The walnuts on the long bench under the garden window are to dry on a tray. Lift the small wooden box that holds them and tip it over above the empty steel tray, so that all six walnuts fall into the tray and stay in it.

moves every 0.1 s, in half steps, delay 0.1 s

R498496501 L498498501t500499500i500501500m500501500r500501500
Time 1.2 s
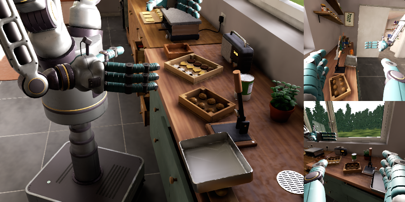C533 R489620491584507554554505416202t500381732i537616735m500616735r463616735e388508468 L532601610511507401401496489202t500620732i537383734m500383734r463383734e472496699

R496496498 L500502500503500500500t500498500
R492494493 L503508495504498502500t500493502i500503501m500503501r500503501
R487490487500502500500 L512522486510494503500t500498500i500503500m500503500r500503500
R481486479500504500500 L521538476517492505500t500496502i500503501m500503501r500503501
R475482471500506500500 L528550468522488505500t500489504i500506502m500506502r500506502
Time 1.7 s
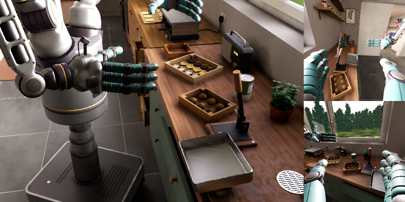C533 R487619490584507554553506416202t500381732i537616735m500616735r463616735e387507469 L534605608513511401401495487201t500615733i537386735m500386735r463386735e472495698

R470480465500506500500 L534558463528486506500t500499500i500501500m500501500r500501500
R466476460499508498500 L536562459531486507500t500495502i500503501m500503501r500503501
R461472454500508497500 L538564458532484508500t500490502i500505501m500505501r500505501
R459472448502508499500 L539564459532482508500t500502498i500498499m500498499r500498499
R457470445502508499500 L539564459532482508500t500499500i500500499m500500499r500500499
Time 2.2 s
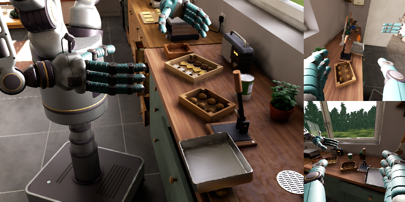C533 R479613479588508547547505412202t500381732i537616735m500616735r463616735e382503474 L544622597521533408403493475189t500608735i537391736m500391736r463391736e475495694

R454468442500510497500 L538566458532484508500t500510496i500496498m500496498r500496498
R453466440500510497500 L536568459531484507500
R453466440502510499500 L539568459531484507500
R453466440502510499500 L538570460531484507500
R454468442500510497500 L536570462529484505500i500499500m500499500r500499500
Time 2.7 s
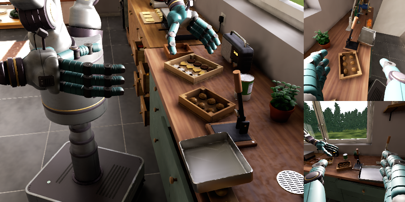C533 R466604460592508538538506408202t500381732i537616735m500616735r463616735e378499479 L557645585529560425409494460197t500614732i537388735m500388735r463388735e484497686

R457470445500510497500 L534570463527486505500
R460470450500510497500 L530570467527488505500
R464472454500510497500 L529568469524488504500e552518408
R466476460500508497500 L525566470521488504500e548516396
R471480467500506497500 L523564474520490502500e540514382
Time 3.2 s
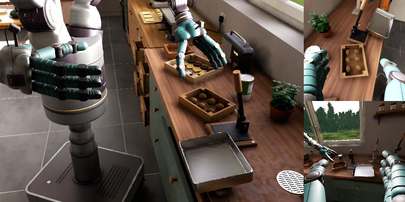C533 R456598446595508531530506405202t500381732i537616735m500616735r463616735e375497482 L565664575532575442413498450200t500615732i537387735m500387735r463387735e500503671

R476482473500506497500 L523562477520490502500e531512371
R477482474499506498500 L521562478518490504500e523516365
R479482476499504498500 L518564481517492502500e518520354
R480484480502504499500 L515558483514492499500e510522360
R486488486502504499500 L511540489509494498500e503518391
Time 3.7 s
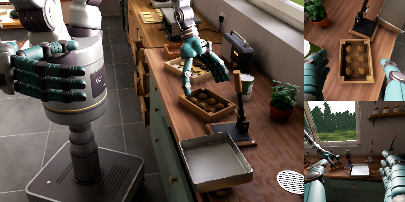C533 R448593437596508526525505403202t500381732i537616735m500616735r463616735e373497482 L571685568531585458417503444200t500615732i537387735m500387735r463387735e510509642

R489490493 L505522496506496498500
L502506503
hold
L498496501
hold
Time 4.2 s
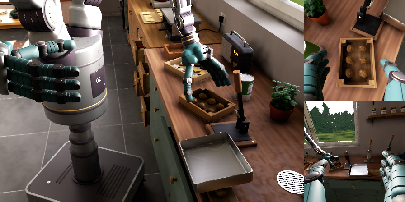C533 R447592435597507524524506403202t500381732i537616735m500616735r463616735e373497482 L572689567533586461419505442200t500615732i537387735m500387735r463387735e510512628

hold
hold
R499494506 L499496506
hold
R498494507
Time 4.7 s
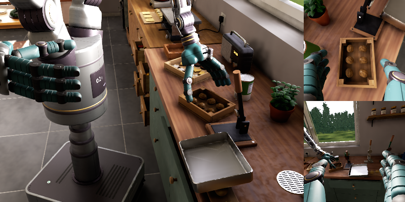C533 R447592435597507524524506403202t500381732i537616735m500616735r463616735e373497482 L573689567533586462419506442200t500615732i537387735m500387735r463387735e510512627

L498496504
hold
hold
R500496503 L500504500
L500516497
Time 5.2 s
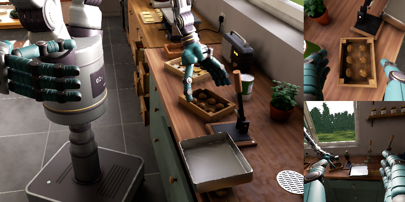C533 R447592435597507524524506403202t500381732i537616735m500616735r463616735e373497482 L573689567533586462419506442200t500615732i537387735m500387735r463387735e510511627

L501532494
L501544492500502500500
L501548492
L503544495e525540473
L502530496e518532478
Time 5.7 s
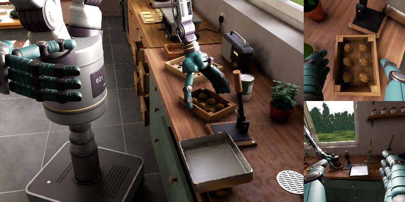C533 R447592435597507524524506403202t500381732i537616735m500616735r463616735e373497482 L573701565532587462418505443200t500615732i537388735m500387735r463387735e514519621

L500518500
L500506500
hold
hold
hold
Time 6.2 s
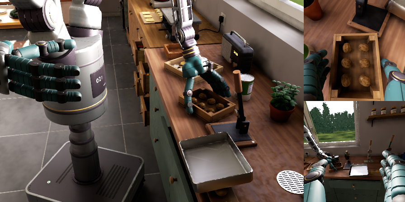C533 R447592435597507524524506403202t500381732i537616735m500616735r463616735e373497482 L574705564533586462418505443200t500615732i537387735m500387735r463387735e517524618

L500498503t500496500i500503500m500503500r500503500
R498496504 Lt500490500i500509500m500509500r500509500
Lt500488500i500512500m500512500r500512500
Lt500490500i500511500m500511500r500511500
Lt500493500i500511500m500511500r500511500
Lt500508500i500511500m500511500r500511500
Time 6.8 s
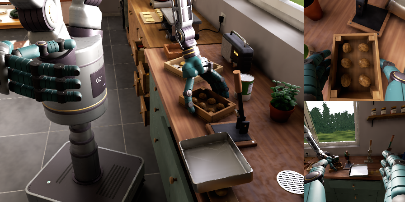C533 R447592435597507524524506403202t500381732i537616735m500616735r463616735e373497482 L574705564533586462418505443173t500602732i537402735m500402735r463402735e517524617

Lt500509500i500499500m500499500r500511500
Lt500497501i500499500m500499500r500500501
Lt500482503i500504501m500504501r500499501
Lt500473504i500511501m500511501r500504501
L498494504t500477503i500511501m500511501r500511501
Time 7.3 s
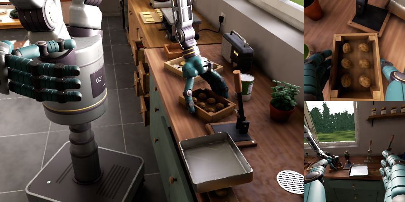C533 R447592435597507524524506403202t500381732i537616735m500616735r463616735e373497482 L574705564533586462418505443170t500604733i537405735m500406735r463407735e517524617

L498488504t500477502i500515501m500515501r500515501
L498478501i500516501
L494460499
L490446497i500514501
L486432496500502500500
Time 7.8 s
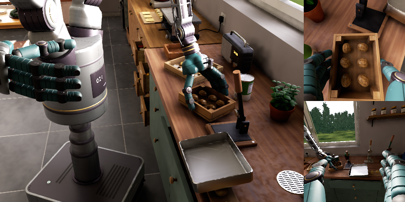C533 R447592435597507524524506403202t500381732i537616735m500616735r463616735e373497482 L573699564533586462418506442167t500602732i537407735m500407735r463408735e515520619

L484430492
L481430489501504502500
L480440488501506502500
L485454491
L489472493498504501500
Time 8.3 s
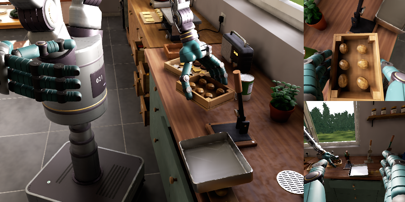C533 R447592435597507524524506403202t500381732i537616735m500616735r463616735e373497482 L569683561532587462417506445167t500602732i537407734m500407735r463408735e505507625

L493486498
hold
hold
hold
hold
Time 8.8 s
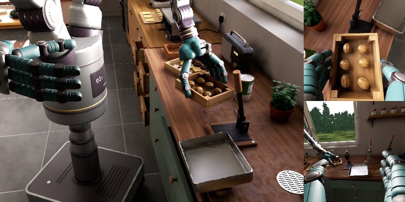C533 R447592435597507524524506403202t500381732i537616735m500616735r463616735e373497482 L568680560531587461416505446167t500602732i537407734m500407735r463408735e504505628

hold
hold
L498494501
Le505504503
hold
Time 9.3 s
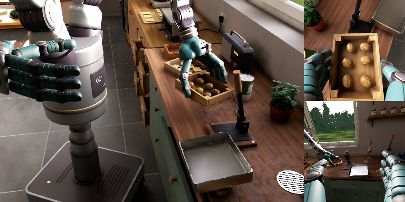C533 R447592435597507524524506403202t500381732i537616735m500616735r463616735e373497482 L568680560531587461416505446167t500602732i537407734m500407735r463408735e504505629

hold
L497494502
L493482498500502500500
L485468491500504500500
L474444477501508502500
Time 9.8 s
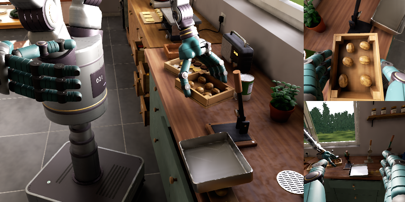C533 R447592435597507524524506403202t500381732i537616735m500616735r463616735e373497482 L567678559530587460416505447167t500602732i537407734m500407735r463408735e504505630

L463426463502512503500
L459420451504518502500
L456424443504522502500
L457430432505524503500e503502543
L458436427507526505500e514510527
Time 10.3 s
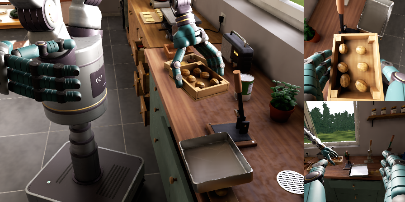C533 R447592435597507524524506403202t500381732i537616735m500616735r463616735e373497482 L557660546524589460409506460167t500602732i537407734m500407735r463408735e497498640

L458442421507528505500e523518513
L461448418505528503500e527524499
L462456416505530503500e530528484
L463460414505530503500e531530468
L466464412505530503500e531532455
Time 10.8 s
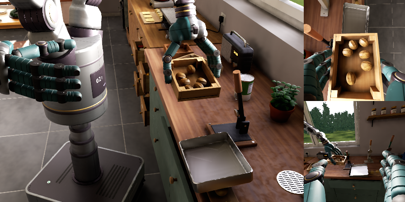C533 R447592435597507524524506403202t500381732i537616735m500616735r463616735e373497482 L547648526512592464402506483167t500602732i537407734m500407735r463408735e500500640

L469468412507530502500
L472472413507530499500
L475478410509530498500
L482486412509530495500
L489494415509530495500e513548406
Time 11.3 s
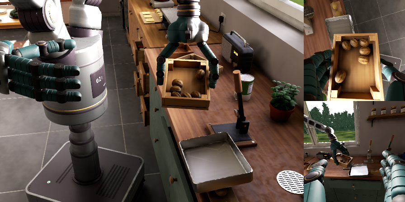C533 R447592435597507524524506403202t500381732i537616735m500616735r463616735e373497483 L538641502501596471401505513167t500602732i537407734m500407735r463408735e508510624

L502508428511530494500
L517520441513530490500
L535532457513528487500
L547538473514526486500
L555538482514526486500
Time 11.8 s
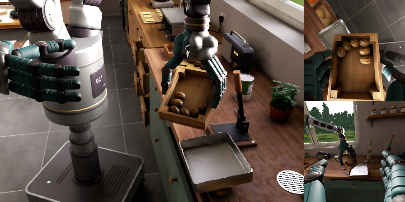C533 R447592435597507524524506403202t500381732i537616735m500616735r463616735e373497483 L542646482500599488411505545167t500602732i537407734m500407735r463408735e511526599

L556532487515526483500
L552526485515526480500
L546522481514526479500
L541518478514526476500e468538431
L540516479514526476500e464536434
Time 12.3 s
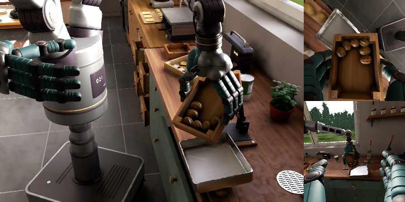C533 R447592435597507524524506403202t500381732i537616735m500616735r463616735e373497483 L555655478509600502425506566167t500602732i537407734m500407735r463408735e510543580

L533512477513528474500
L530512477510528474500i500514502r500512501
L527508476510526474500
L523508477510526474500
L517510476509528473500
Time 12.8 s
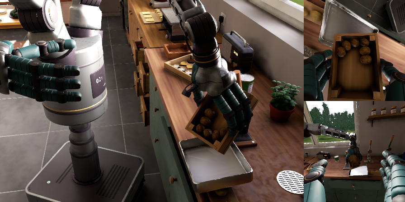C533 R447592435597507524524506403202t500381732i537616735m500616735r463616735e373497483 L566660470532594510448508585167t500602732i537407735m500407735r463408735e502552566

L516508478508526471500
L510506480505526471500
L505508481505526471500
L502508486505524471500
L497506487504522469500
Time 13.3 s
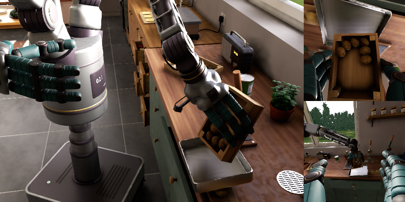C533 R447592435597507524524506403202t500381732i537616735m500616735r463616735e373497483 L570664464556582507473511596167t500602732i537407735m500407735r463408735e494551560

L491506489505520468500e451492467
L485506491507516467500
L478504495506512465500
L472502497504506463500
L469498499506502462500
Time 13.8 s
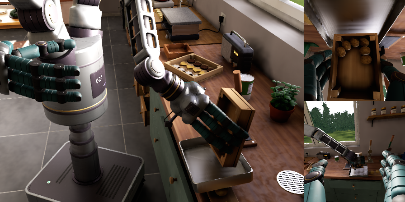C533 R447592435597507524524506403202t500381732i537616735m500616735r463616735e373497483 L568666460579561501491511599167t500602732i537407735m500407735r463408735e481549551

L466496499506498462500
L464496500506496462500
L467496500506496462500
L469494499507496464500
L470494501507496467500
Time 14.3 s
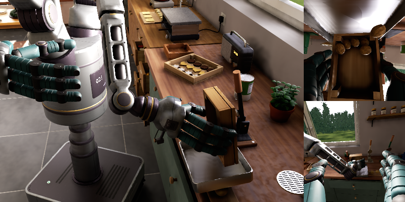C533 R447592435597507524524506403202t500381732i537616735m500616735r463616735e373496483 L560665459595530505492509599167t500602732i537407735m500407735r463408735e462561538

L476494501503498475500
L487494503502498483500
L494494502501500492500
hold
hold
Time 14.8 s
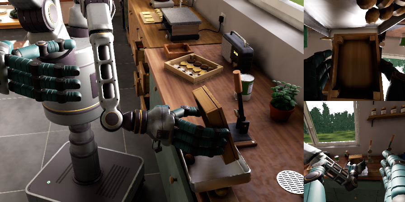C533 R447592435597507524524506403202t500381732i537616735m500616735r463616735e373496483 L556664458599514507492508599167t500602732i537407735m500407735r463408735e453575532

hold
hold
hold
L499494506
hold
hold
